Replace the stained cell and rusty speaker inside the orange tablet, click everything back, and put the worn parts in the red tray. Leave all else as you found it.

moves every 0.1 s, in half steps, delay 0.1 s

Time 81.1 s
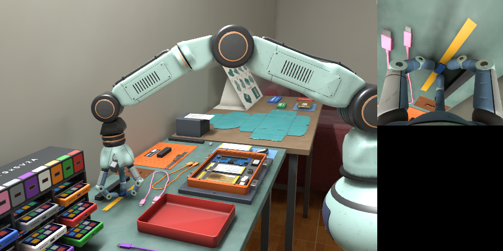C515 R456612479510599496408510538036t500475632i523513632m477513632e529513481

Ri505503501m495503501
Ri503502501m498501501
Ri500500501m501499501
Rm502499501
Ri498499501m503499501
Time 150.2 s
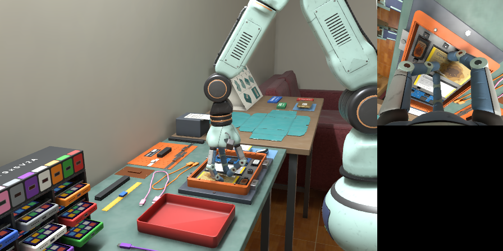C515 R528603490505600498408506538033t500490638i530507645m468507645e573468486

R509504496507500517500t500494502i473495488m529494488
R508506497507500517500t500497501i471494487m530494487
Rt500509494i460487475m542487475
R502504499t500516490i454484467m547484467
R502504499500500500500i453484465m548483465
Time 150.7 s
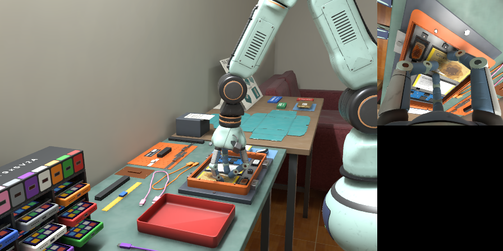C515 R527603490495600502408495538027t500498632i530503645m468504644e577467485

R503504498t500505498i453486466
R506504498t500498502
R504504499t500497503
Rt500499501
R504504499m549489467
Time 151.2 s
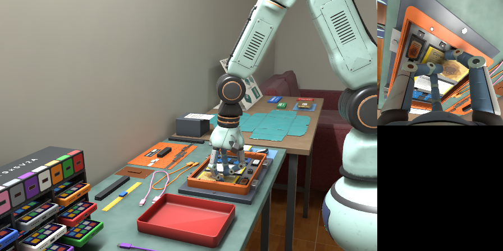C515 R526603490495600503408494538027t500498633i530501644m468501644e576467485

Rt500498501i456491470m547490470
R506502498t500481513i489508503m513507503
R506498498t500481513i487509503m515508503
R503496498t500486509i485509502m517508502
R499498498t500498501i482507497m519507497
